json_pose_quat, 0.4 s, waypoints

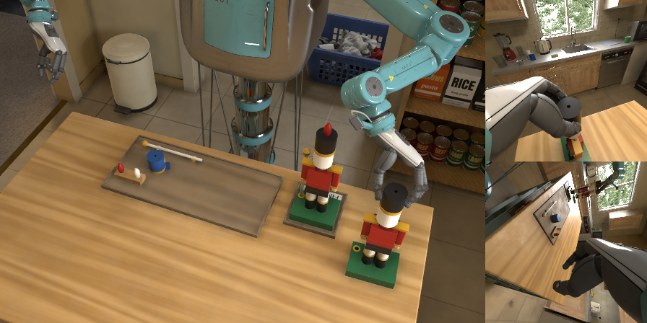R 391 -448 1091, 56 -13 -82, 24 97 0, 18, tips 15 24 125, 15 70 125, 7 43 74. L 508 510 1153, 55 6 -83, 11 -99 0, 41, tips 16 -18 125, 21 -73 125, 4 -74 125. Base. Camera 1231 488 1972, -62 -27 -73, -39 92 -1
{"right": {"position": [0.391, -0.448, 1.091], "rotation": [0.300, 0.115, 0.946, -0.035], "gripper": 0.018, "thumb": [0.015, 0.024, 0.125], "index": [0.015, 0.070, 0.125], "middle": [0.007, 0.043, 0.074]}, "left": {"position": [0.508, 0.510, 1.153], "rotation": [0.014, -0.956, -0.052, -0.290], "gripper": 0.041, "thumb": [0.016, -0.018, 0.125], "index": [0.021, -0.073, 0.125], "middle": [0.004, -0.074, 0.125]}, "base": [0.000, 0.000, 0.000]}

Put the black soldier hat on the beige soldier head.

{"right": {"thumb": [0.015, 0.023, 0.125], "middle": [0.006, 0.044, 0.073]}, "left": {"position": [0.507, 0.510, 1.151], "gripper": 0.026, "thumb": [0.017, -0.032, 0.122], "index": [0.021, -0.065, 0.124], "middle": [0.004, -0.069, 0.124]}}
